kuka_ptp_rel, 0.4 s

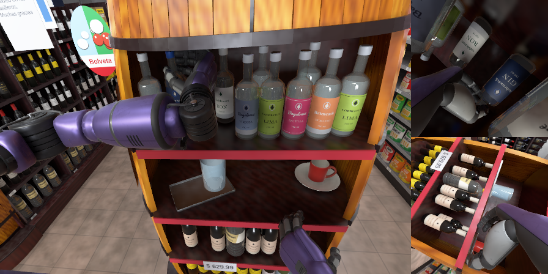R joints -37 27 7 135 -7 -27 -41, 553 -541 26, 71 -59 -38, 64 77 0, 106, tips 26 16 218, 37 148 220, 7 147 219, -22 149 213, -48 152 191. L joints 87 -4 -85 92 -16 -105 -18, 840 -49 585, 63 74 24, -76 65 0, 24, tips 31 -56 217, 36 -107 220, 7 -107 219, -22 -99 212, -48 -105 192. Torso joints 784. Camera 84 -260 779, 83 13 -54, 11 -99 -8

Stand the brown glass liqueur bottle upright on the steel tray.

R: PTP_REL {A1 0.06, A2 -0.06, A3 -0.07, A4 -0.25, A5 -0.05, A6 0.19, A7 -0.01}
L: PTP_REL {A1 -0.55, A2 4.43, A3 0.28, A4 12.83, A5 1.29, A6 4.02, A7 0.05}
L: GRIP(9.2)
L: SET_thumb({thumb_x -2.4, thumb_y 0.1, thumb_z -0.2})
SET_torso({t1 1.7})
